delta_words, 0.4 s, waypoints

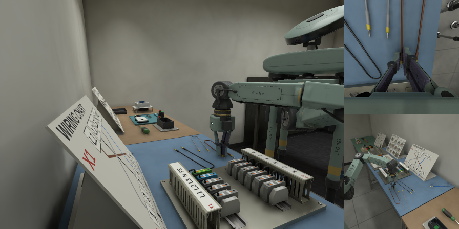R 191 287 661, 0 100 0, 98 0 22, 6. Base. Camera 307, 0 19 98, 100 2 0

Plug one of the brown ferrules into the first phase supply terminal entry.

R left 6 up 57 near 1 tipaway 1 ccw 5 tipleft 5 close 6
